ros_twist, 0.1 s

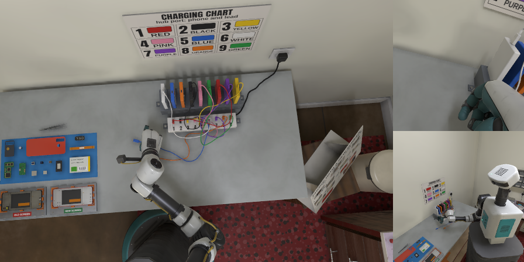R 443 -388 901, 32 15 -94, 57 -82 7, 9, tips 18 30 106, 18 64 107, 7 44 74, -10 41 66, -21 39 59. Base. Camera 166 -430 2091, 13 -11 -99, -70 -71 -1

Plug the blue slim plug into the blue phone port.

twist: {linear: {x: 0.027, y: 0.041, z: -0.104}, angular: {x: 0.26, y: -0.21, z: -0.09}}
gripper: {position: 0.009}
thumb: {thumb_x: 0.000, thumb_y: 0.000, thumb_z: 0.000}
index: {index_x: 0.000, index_y: 0.000, index_z: 0.000}
middle: {middle_x: 0.000, middle_y: 0.000, middle_z: 0.000}
ring: {ring_x: 0.000, ring_y: 0.000, ring_z: 0.000}
little: {little_x: 0.000, little_y: 0.000, little_z: 0.000}
cmd_vel: {linear: {x: 0.000, y: 0.000}, angular: {z: 0.00}}
